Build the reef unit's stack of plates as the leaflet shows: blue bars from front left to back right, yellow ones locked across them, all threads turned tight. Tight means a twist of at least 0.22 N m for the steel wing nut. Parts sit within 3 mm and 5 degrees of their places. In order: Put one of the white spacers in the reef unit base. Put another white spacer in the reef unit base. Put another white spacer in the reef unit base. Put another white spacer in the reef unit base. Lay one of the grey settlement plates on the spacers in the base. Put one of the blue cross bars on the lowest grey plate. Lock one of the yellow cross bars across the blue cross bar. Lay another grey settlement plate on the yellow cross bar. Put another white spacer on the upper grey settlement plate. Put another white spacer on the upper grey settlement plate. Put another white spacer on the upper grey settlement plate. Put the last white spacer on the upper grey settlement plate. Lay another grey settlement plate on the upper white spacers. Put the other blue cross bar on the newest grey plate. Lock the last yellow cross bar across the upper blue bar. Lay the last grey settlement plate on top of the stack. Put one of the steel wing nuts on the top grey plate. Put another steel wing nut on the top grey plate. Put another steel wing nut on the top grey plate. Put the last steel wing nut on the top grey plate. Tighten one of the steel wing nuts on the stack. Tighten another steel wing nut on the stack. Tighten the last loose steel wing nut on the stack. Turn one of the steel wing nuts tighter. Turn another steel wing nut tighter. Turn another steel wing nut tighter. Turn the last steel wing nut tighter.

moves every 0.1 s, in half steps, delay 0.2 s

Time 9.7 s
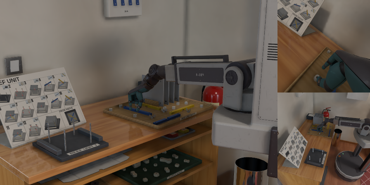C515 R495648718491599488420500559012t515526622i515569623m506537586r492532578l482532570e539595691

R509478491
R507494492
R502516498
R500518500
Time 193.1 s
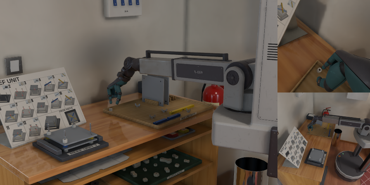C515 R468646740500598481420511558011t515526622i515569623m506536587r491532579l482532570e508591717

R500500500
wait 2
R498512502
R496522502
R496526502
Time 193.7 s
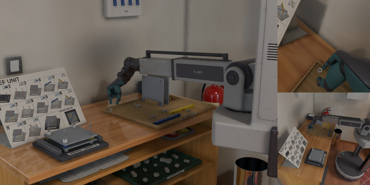C515 R468646740500598481420511558011t515526622i515569623m506536587r491532579l482532570e508591717

R498528502
R498524502
R498516502502500500500
R500510500i500501500
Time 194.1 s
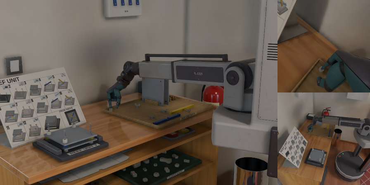C515 R468651740500598481419511558011t515526622i515569623m506536587r491532579l482532570e508596717

hold
R506508494i500502500
R513508489498500498500
R517510487
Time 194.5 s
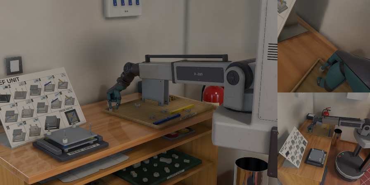C515 R467653740499598482419510558011t515526622i515568623m506536587r491532579l482532570e508597717

R517510487
R517510487
R515510489
hold
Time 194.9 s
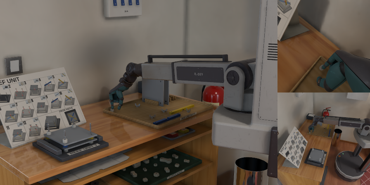C515 R471653737499598482420510559012t515526622i515569623m506537587r491532579l482532570e511597714

R502506498
R498494500
R494482502502500500500
R485478509507502509500
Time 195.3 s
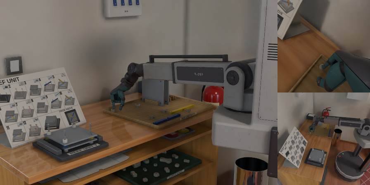C515 R473652736499598482419510559012t515526622i515569623m506537587r491532579l482532570e513597713

R481482513511504515500
R485490509507502511500i500499500
hold
hold
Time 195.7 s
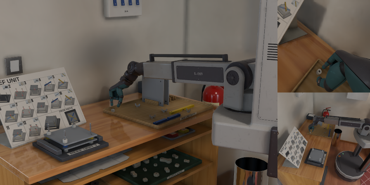C515 R470649738493599487420502560012t515526622i515570623m506537587r491532579l482532570e513595712

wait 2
R500490502500514500500
R500482502500528502500
R500496500500524502500
R500516500500514500500
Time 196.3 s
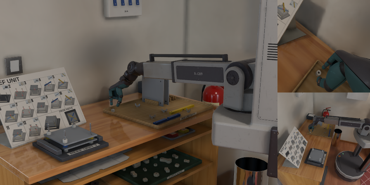C515 R469647739491599488423501563012t515526622i515569623m506537587r491532579l482532570e513595711

R500516502
R498506502500502500500
hold
hold
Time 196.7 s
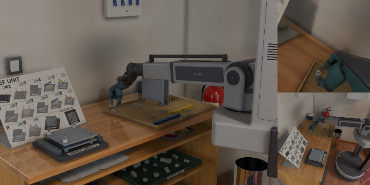C515 R469648739489599489431500573012t515526622i515569623m506537587r491532579l482532570e512596708

R494488502500500498500
R488478505
R488494505
R494516502
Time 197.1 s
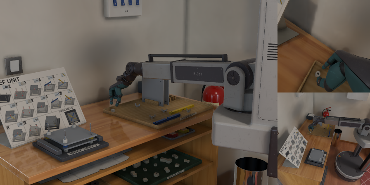C515 R468647739490599489432501573012t515526622i515569623m506537587r491532579l482532570e512595708

R498518500
hold
hold
R500500502
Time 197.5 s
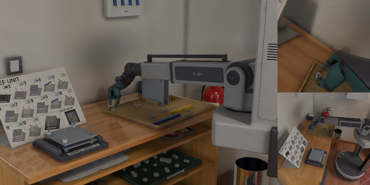C515 R467649739490599489431501573012t515526622i515569623m506537587r491532579l482532570e510595708

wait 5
R498516502
R498530502
R498532502
R500528502
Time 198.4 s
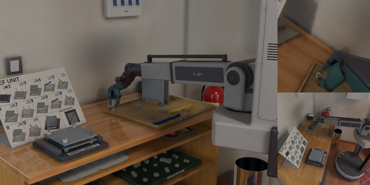C515 R467650740490599489431501573012t515526622i515569623m506537587r491532579l482532570e510597709

R500516502
hold
hold
hold
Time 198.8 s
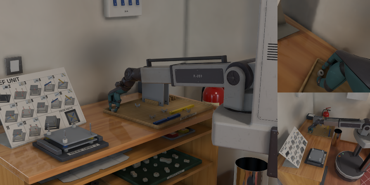C515 R467655740489599489431501573012t515526622i515569623m506537587r491532579l482532570e510601709

Rt500504500i501495500
R498502500t500506500i501494499
Ri501494499
Rt500505500
Rt500505500i500501501
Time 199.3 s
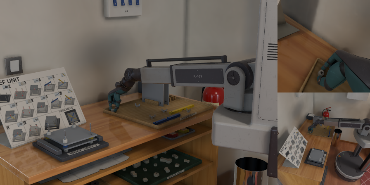C515 R467656740490599489431501573005t515530622i516564622m506537587r491532579l482532570e510602709

Rt500501500i499506501
Rt500504498i500501500m500499499r500499498
Rt501511496i501492498m500498496r500499496l501499497
Rt501513495i501487497l501499496
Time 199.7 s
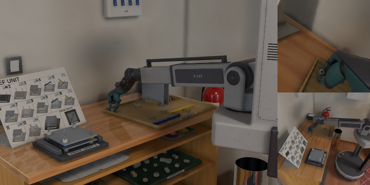C515 R467656740490599489431501573003t515533623i516565623m506537587r491532579l482532570e510602709

Ri501489498m500498496r500499496l502499496
Rm500498496r500499496l502499496
R500502500m500498496r500499496l501500496
Rm500499496r500499496l501499496
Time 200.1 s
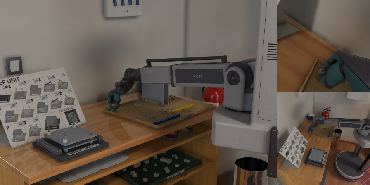C515 R467656740490599489431501573000t516537621i515564622m506534583r491531575l483531566e510602709

R500502500m500499496r500499496l501499496
Rm500499496r500499496l500500497
Rm500499496r500499496l500500498
Rm501499496r500499496l500501498
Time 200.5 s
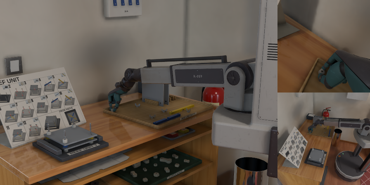C515 R467656740489599489431501573000t516536621i516563622m506533578r492529571l484530561e510602709

Rm500500496r500500496
hold
R498490500m500500497r500500497l500500499
R498468498
R497446482500498500500m500501498r500500497
R493432455500492500500
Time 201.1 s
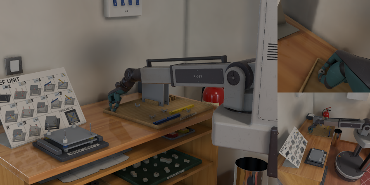C515 R467656740490599489431501573000t516536621i516563622m507532572r492529566l483531557e510601709

R489438429500488500500
R487456411500484500500
R486470399500482500500
R486474395500482500500
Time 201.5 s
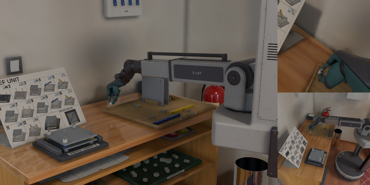C515 R466642730490599489428500569000t516536621i516563622m507533570r492529564l483531556e510590701

R486476397498482500500
R484476396498480502500
R484478396500480502500
R484480395498480500500
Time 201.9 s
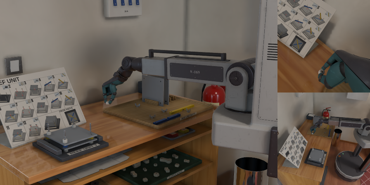C515 R463636710491599489420500560000t516536621i516563622m507533570r492529564l483531556e510585684

R484482395498482500500
R484484395498482500500
R486486397498482500500
R484486395498480502500
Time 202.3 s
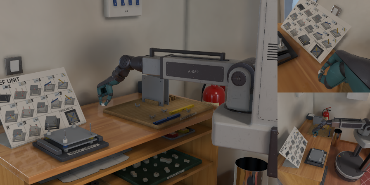C515 R459631684493599488412499547000t516536621i516563622m507533570r492529564l483531556e509581666

R484488393498480502500
R484492395500482500500
R484492395500482500500
R484492396498480500500
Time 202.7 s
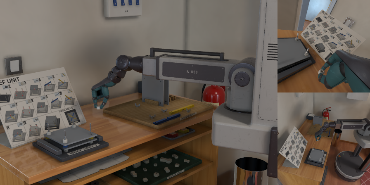C515 R456628660494599487406499534000t516536621i516563622m507533570r492529564l483531556e509578650

R486494399498480500500
R485496401498482502500
R488506421498486502500
R491522455498492500500
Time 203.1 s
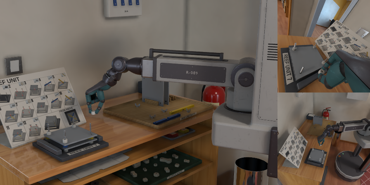C515 R453626637497599487402499520000t516536621i516563622m507533570r492529564l483531556e506577634

R495526484498496500500
hold
R500502502
hold
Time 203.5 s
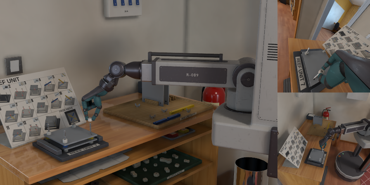C515 R451630625497599486401499513000t516536621i516563622m507533570r492529564l483531556e505580626

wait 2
Rt500511497
hold
R498500504
hold
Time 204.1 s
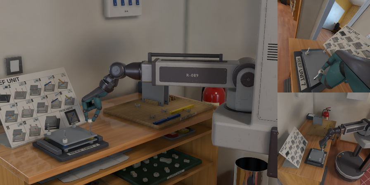C515 R451630624497599486401499512000t516536621i516563622m507533570r492529564l483531556e505580626

hold
hold
R502502502498500502500
R502502502496500502500
R502506502
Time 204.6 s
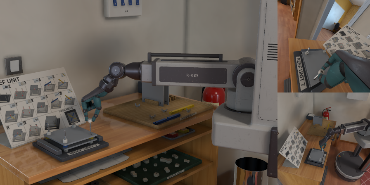C515 R451630625497599486401499512000t515536622i516563622m507533570r492529564l483531556e505580626

R500508502498500500500
R500510502
R500512504
R500518504
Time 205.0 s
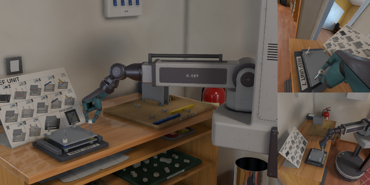C515 R451631624496599484401498513000t515536622i516563622m507533570r492529564l483531556e505581627

R500526502
R500536502
R500540502
R500536502
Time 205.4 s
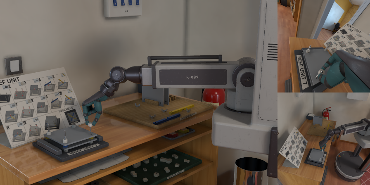C515 R451635625496599484401498512000t515536622i516563622m507533570r492529564l483531556e505585627

R500526502
R500512502
hold
hold
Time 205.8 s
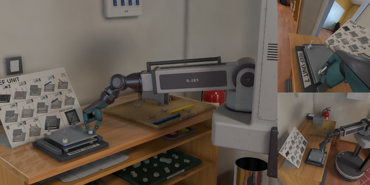C515 R451643624496599484401499512000t515536622i516563622m507533570r492529564l483531556e505591627

R500502502t501506498i501496499r500500499
Rt500501500i500501500r500500501
R498500502t500499500r499500500
R498498502r500500499
Rt500499500i500501500r500500499
